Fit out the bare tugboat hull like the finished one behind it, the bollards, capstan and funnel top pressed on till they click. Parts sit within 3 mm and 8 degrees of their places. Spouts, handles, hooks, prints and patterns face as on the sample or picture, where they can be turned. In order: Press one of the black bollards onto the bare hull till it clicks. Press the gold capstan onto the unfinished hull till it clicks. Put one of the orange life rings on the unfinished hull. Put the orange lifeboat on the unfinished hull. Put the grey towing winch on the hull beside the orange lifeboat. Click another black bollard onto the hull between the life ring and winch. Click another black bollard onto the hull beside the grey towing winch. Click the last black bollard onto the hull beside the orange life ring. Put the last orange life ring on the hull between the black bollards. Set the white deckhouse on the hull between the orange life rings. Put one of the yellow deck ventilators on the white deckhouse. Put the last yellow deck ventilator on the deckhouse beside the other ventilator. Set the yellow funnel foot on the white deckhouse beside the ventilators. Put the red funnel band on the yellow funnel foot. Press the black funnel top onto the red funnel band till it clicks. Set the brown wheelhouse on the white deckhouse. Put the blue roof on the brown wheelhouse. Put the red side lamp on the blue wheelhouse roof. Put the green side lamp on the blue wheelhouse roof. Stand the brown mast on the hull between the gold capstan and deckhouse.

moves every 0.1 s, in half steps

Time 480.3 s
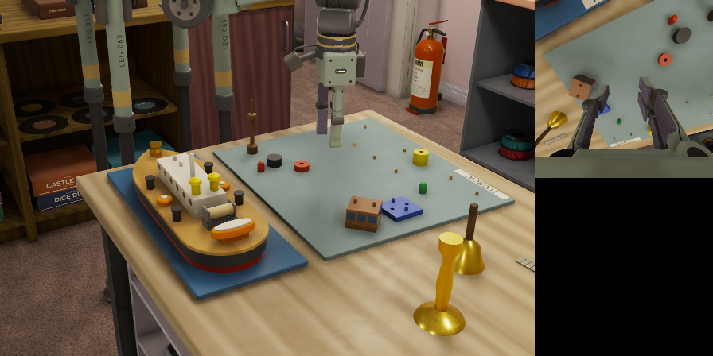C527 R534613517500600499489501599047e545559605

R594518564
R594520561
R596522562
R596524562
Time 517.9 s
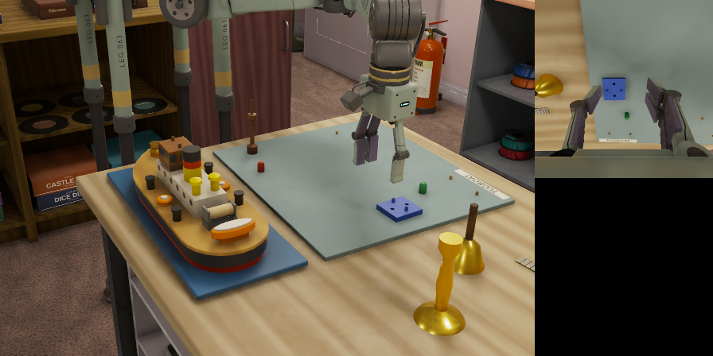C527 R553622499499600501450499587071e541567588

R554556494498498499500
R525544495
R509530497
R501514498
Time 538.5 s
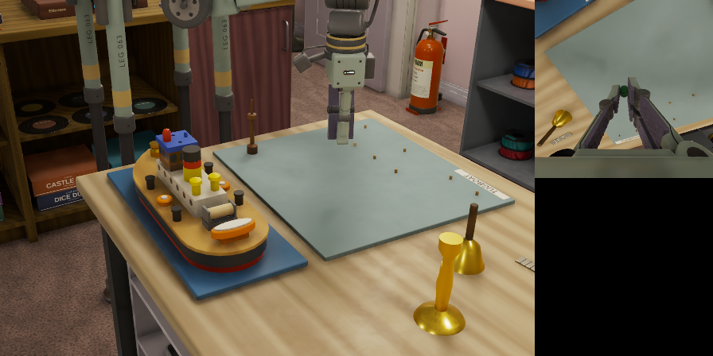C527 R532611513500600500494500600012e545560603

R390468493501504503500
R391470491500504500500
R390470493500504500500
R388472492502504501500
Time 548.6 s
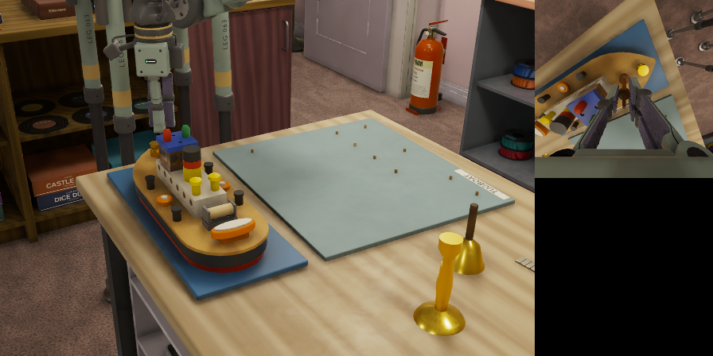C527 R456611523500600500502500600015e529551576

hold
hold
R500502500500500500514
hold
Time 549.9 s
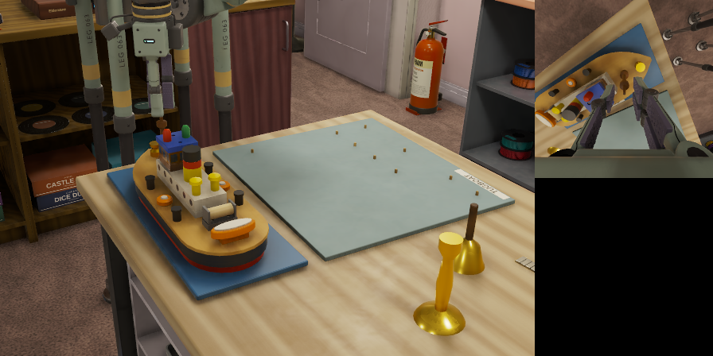C527 R456600523500600500502500600029e528547577

R500426500
R500440500
R500456500
R500474500
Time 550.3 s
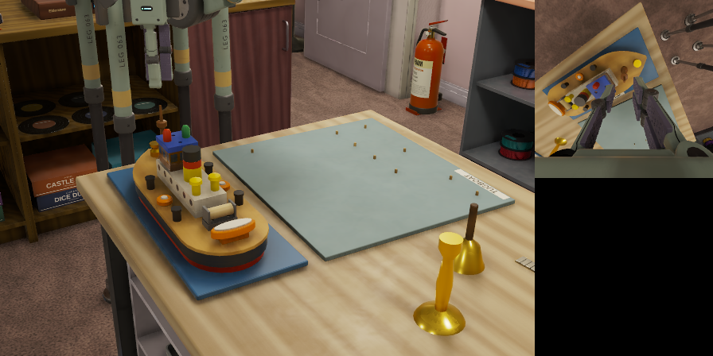C527 R456589523500600500502500600029e526542578

hold
R500498500
R500500500
hold
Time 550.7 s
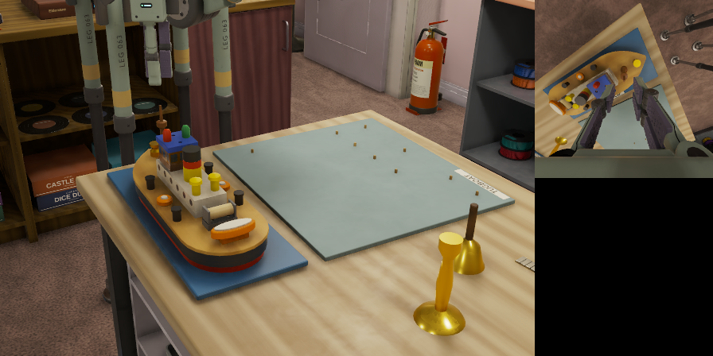C527 R456588523500600500502500600029e526541578

hold
hold
hold
hold
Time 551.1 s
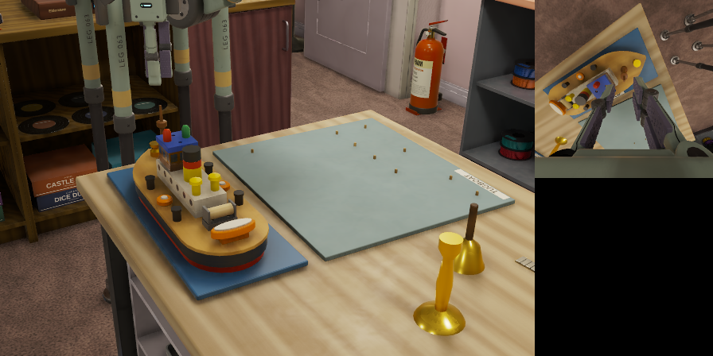C527 R456588523500600500502500600029e526541578

done
